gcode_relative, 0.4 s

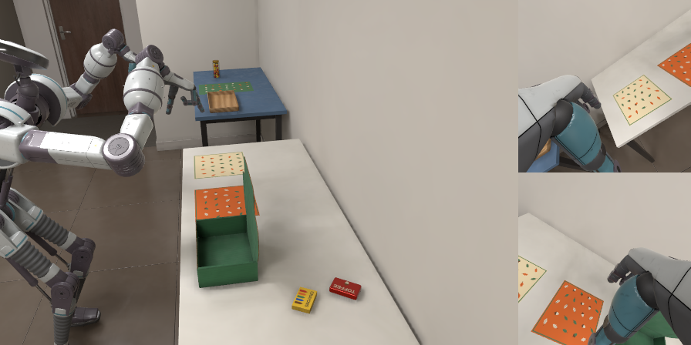R 710 37 445, 0 0 -100, 100 0 0, 83, tips 21 -14 152, 22 125 154, 8 54 93. L 473 508 434, 0 0 -100, -100 0 0, 85, tips 21 14 152, 22 -129 153, 8 -54 93. Base. Camera 853 -1692 1041, 8 88 -47, 99 -10 -3

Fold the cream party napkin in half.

T1 G91 G1 X0.0 Y0.0 Z0.0 A0.0 B0.0 C0.0 S83.4
T2 G91 G1 X0.0 Y0.0 Z0.0 A0.0 B0.0 C0.0 S85.5
M100 (base) -16.4 46.6 1.1
